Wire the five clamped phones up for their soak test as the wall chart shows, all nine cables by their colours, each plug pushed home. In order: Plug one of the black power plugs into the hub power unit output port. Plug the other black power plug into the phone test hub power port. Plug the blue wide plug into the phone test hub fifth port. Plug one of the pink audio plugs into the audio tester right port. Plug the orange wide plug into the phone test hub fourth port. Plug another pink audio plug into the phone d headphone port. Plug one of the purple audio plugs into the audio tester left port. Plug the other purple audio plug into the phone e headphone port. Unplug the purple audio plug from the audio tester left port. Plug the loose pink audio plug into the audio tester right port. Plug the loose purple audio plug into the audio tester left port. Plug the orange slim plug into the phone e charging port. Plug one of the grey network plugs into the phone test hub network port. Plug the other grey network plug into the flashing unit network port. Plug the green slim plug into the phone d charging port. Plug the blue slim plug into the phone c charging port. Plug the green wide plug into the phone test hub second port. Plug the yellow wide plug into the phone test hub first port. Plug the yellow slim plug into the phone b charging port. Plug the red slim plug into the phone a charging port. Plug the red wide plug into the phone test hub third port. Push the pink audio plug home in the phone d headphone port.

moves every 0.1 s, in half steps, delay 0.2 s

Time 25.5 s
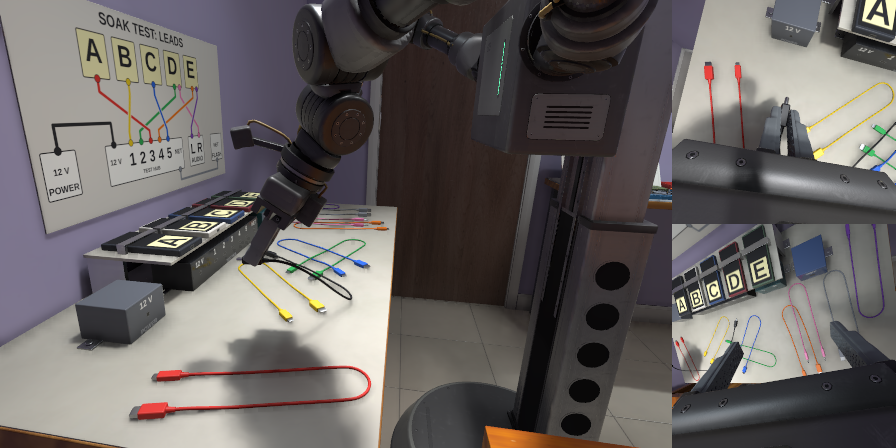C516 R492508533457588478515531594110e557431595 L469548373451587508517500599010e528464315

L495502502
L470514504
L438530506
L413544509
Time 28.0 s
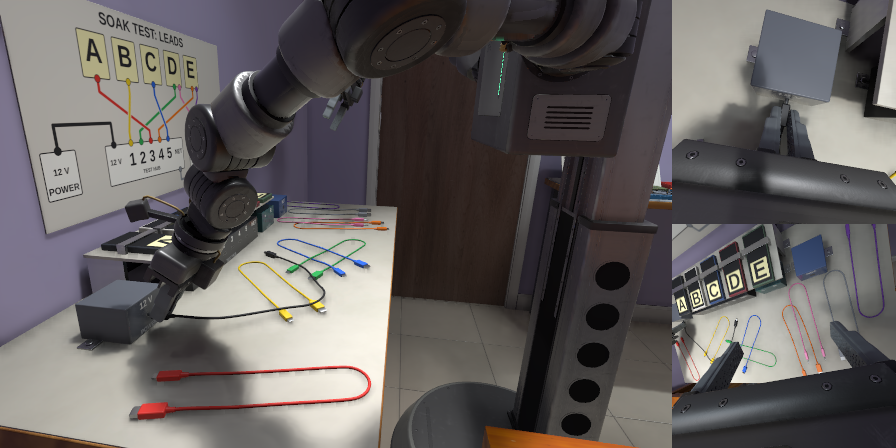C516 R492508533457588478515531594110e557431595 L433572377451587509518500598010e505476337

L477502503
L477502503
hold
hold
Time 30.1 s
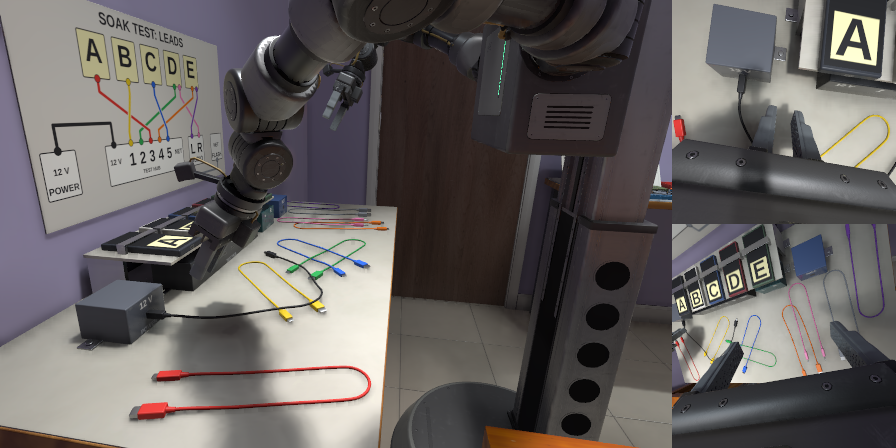C516 R492508533457588478515531594110e557431595 L446561397452586515530500595020e504470339

L552492615500528500500
L555494614500528500500
L553494613500528500500
L549496611500526500500e465500579
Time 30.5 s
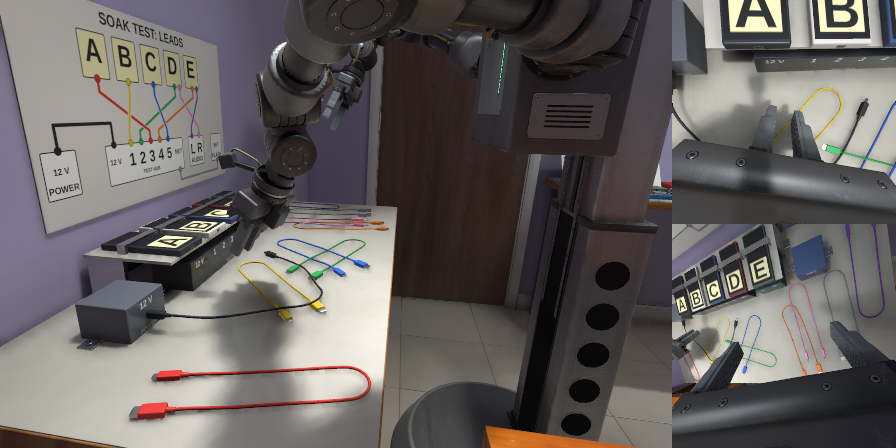C516 R492508533457588478515531594110e557431595 L457560420456587524548500588020e497469351

L542508608500522500500e466506586
L531522599500518500500e470516583
L510532570501512498500
L496536538
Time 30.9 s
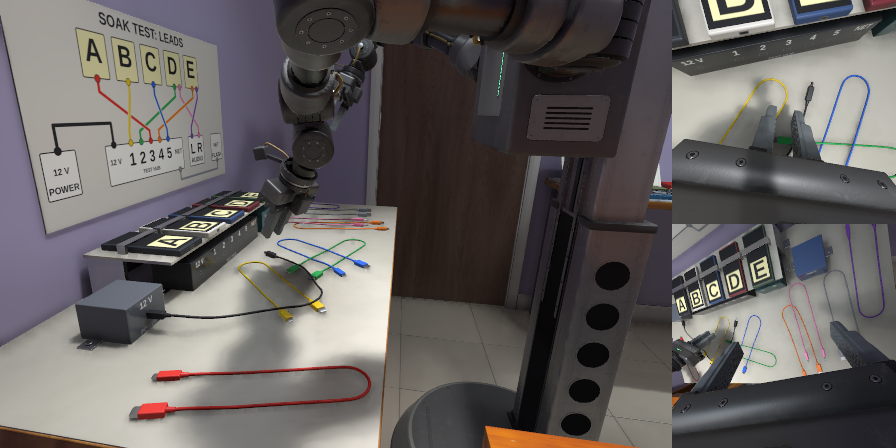C516 R492508533457588478515531594110e557430595 L467561444461587531563501578020e490470368

L492522514
hold
hold
hold
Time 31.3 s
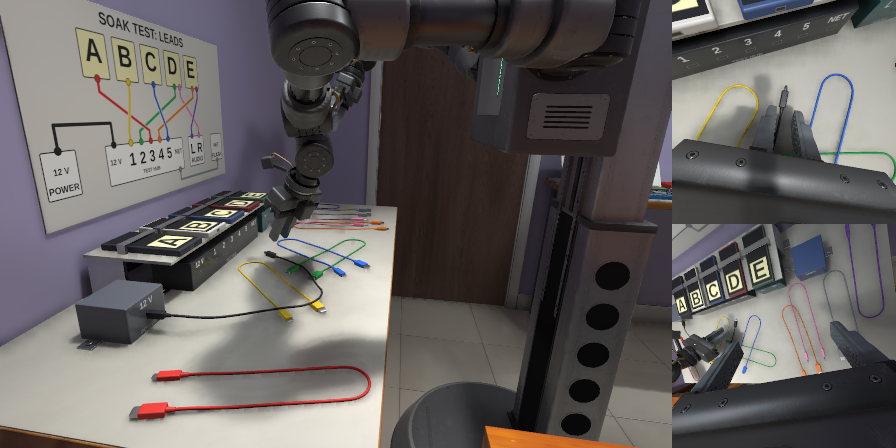C516 R492508533457588478515531594110e557431595 L466566449462587532565500576020e489474372

hold
L494514504
L487528510
L484540512501500503500
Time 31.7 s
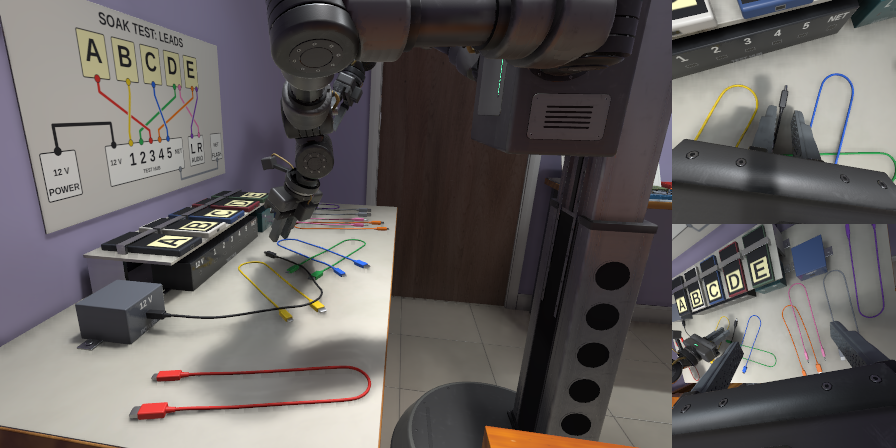C516 R492508533457588478515531594110e557431595 L466566450462587532565500576020e489475373

L483540514
L485534513
L489524510
L493518506
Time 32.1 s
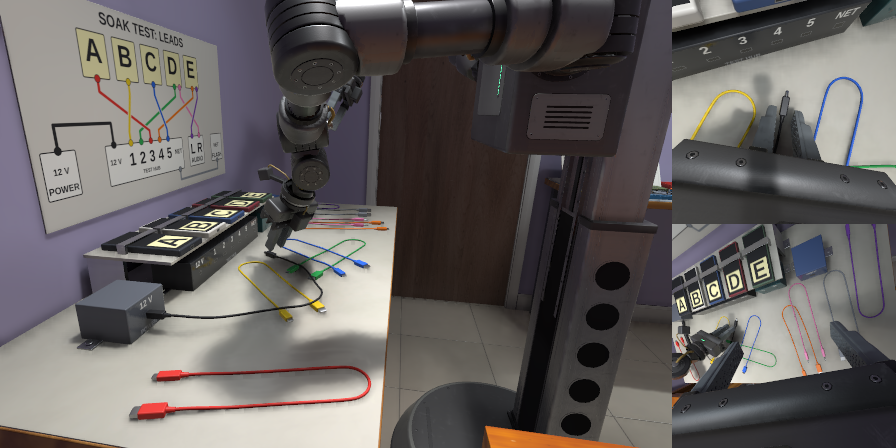C516 R492508533457588478515531594110e557431595 L463574452461586532565500576020e489481376

L496514505
hold
L499502502
hold
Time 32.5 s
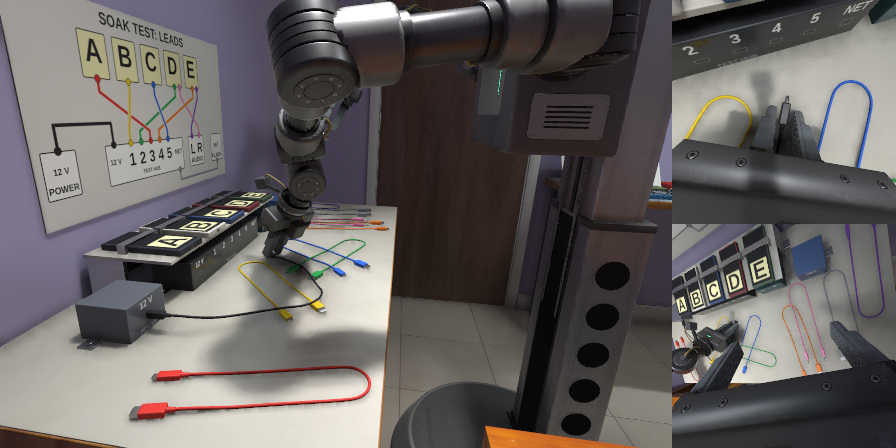C516 R492508533457588478515531594110e557431595 L461577453461586533565500576020e489483377

hold
L500500500500498500480
hold
hold
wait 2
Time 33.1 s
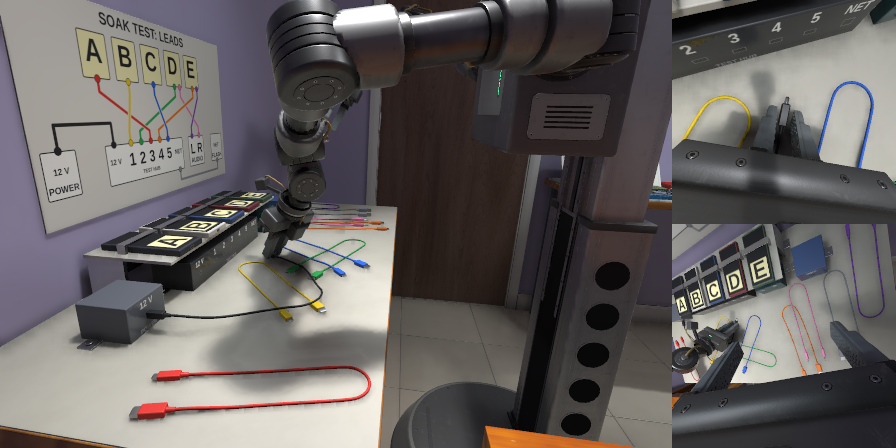C516 R492508533457588478515531594110e557431595 L461578453461586532564500577011e489483377

hold
L500494500
L500484500
L499468497
L500452496500498500500
